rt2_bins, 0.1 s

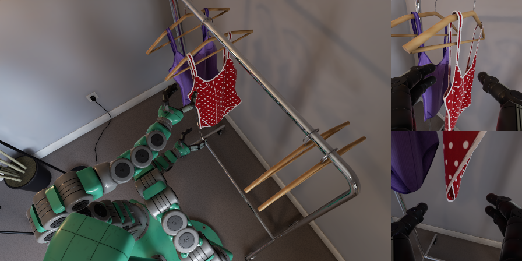R 602 137 842, 94 -32 -16, -30 -95 10, 98, tips 0 -58 145, 12 57 147, -12 57 147. L 560 114 1337, 100 3 -8, 4 -100 5, 70, tips 0 44 146, 12 -43 146, -12 -43 146. Camera 91 -286 2202, 35 29 -89, 46 -88 -11

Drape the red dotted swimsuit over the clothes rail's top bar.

0 128 128 129 131 125 129 57 128 128 128 128 128 128 128 128 128 128 127 129 129 127 127 113 128 128 128 128 128 128 128 128 128
